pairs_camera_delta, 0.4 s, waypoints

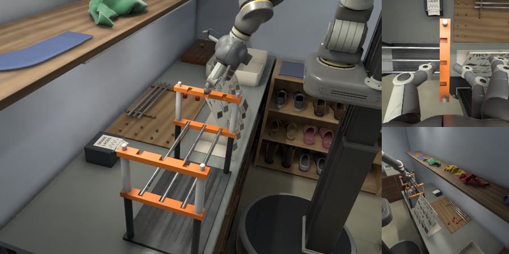R 69 -141 1066, -40 69 60, 36 -49 80, 36, tips 0 -31 175, 30 105 171, 0 29 178, -30 108 170. Base. Camera 820, 5 -84 -54

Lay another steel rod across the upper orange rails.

position x=+6 y=-11 z=-10 rotation rx=+0.0 ry=+0.1 rz=+0.0 grip=+3 thumb thumb_x=+0 thumb_y=-1 thumb_z=+0 index index_x=+0 index_y=+18 index_z=-13 middle middle_x=+0 middle_y=+2 middle_z=+0 ring ring_x=+0 ring_y=+15 ring_z=-12
